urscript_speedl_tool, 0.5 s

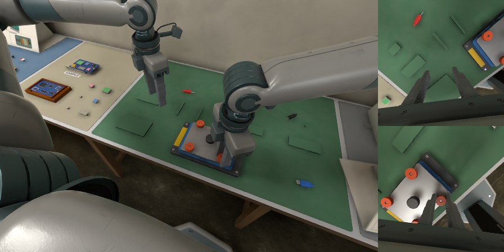R 96 459 240, 0 100 1, 24 1 -97, 25. L -108 409 445, 0 100 0, 56 0 -83, 60. Base. Camera 513, 0 79 61, 100 0 0

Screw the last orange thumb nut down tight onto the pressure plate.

speedl(in_tool([-0.001, -0.001, 0.001, 0.00, 0.00, -0.60]), a=5) # right
rq_move(176) # right
speedl(in_tool([0.000, 0.000, 0.000, 0.00, 0.00, 0.00]), a=5) # left
rq_move(135) # left
set_base([0.000, 0.000, 0.000])
